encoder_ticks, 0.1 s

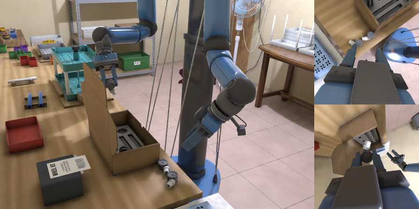R joints -12 -13 111 38 -73 130, 405 -10 189, 26 66 -71, -88 46 11, 33. L joints 51 11 79 34 -101 -108, 412 436 135, 31 -49 -81, -86 -51 -2, 56. Torso joints 798. Base. Camera 1011 955 617, -60 -68 -42, -75 66 2
1907,1901,3307,2481,1218,3522,33,2633,2173,2949,2435,894,823,56,798,0,0,2048

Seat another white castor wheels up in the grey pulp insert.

1909,1901,3307,2483,1217,3521,23,2632,2172,2950,2435,894,824,56,798,-7,44,2017
